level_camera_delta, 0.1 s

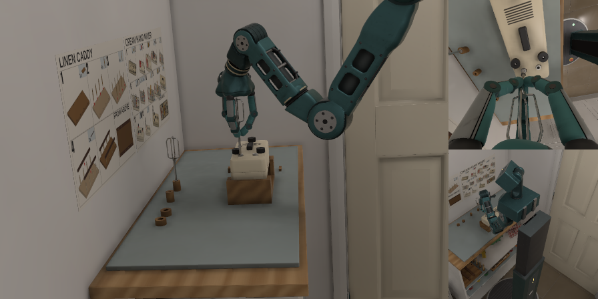R 10 334 1459, 0 100 -1, 63 -1 -77, 1, tips 0 -8 152, 8 5 152, -8 5 152. Base. Camera 527, -2 25 97, 100 8 0

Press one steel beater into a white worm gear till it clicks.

R500508499500500500499t500507496i491495495m510494494 B500500500
